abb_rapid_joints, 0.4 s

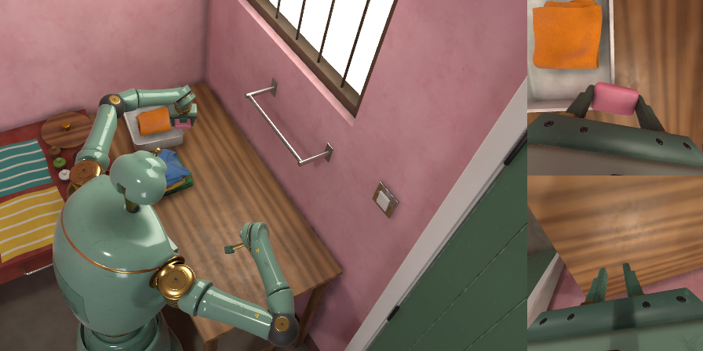R joints 113 70 -90 138 -119 94 -130, 419 -230 183, 24 18 -95, 13 97 21, 28. L joints 114 49 -116 67 -116 86 50, 633 463 102, 13 22 -97, 83 -55 -1, 69. Torso joints 220. Base. Camera -277 -791 1672, 49 41 -77, 74 -66 12
T_ROB_R: MoveAbsJ [113.2,69.8,-90.1,138.4,-119.0,94.2,-129.5], vmax, fine, tool0;
T_ROB_R: g_MoveTo 28.3;
T_ROB_L: MoveAbsJ [113.9,49.4,-115.8,67.3,-116.5,86.2,50.1], vmax, fine, tool0;
T_ROB_L: g_MoveTo 69.0;
Set_torso [219.9];
Set_base [0.0,0.0,0.0];

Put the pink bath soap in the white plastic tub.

T_ROB_L: MoveAbsJ [117.0,58.9,-117.4,79.2,-121.0,88.8,58.9], vmax, fine, tool0;
T_ROB_L: g_MoveTo 59.1;
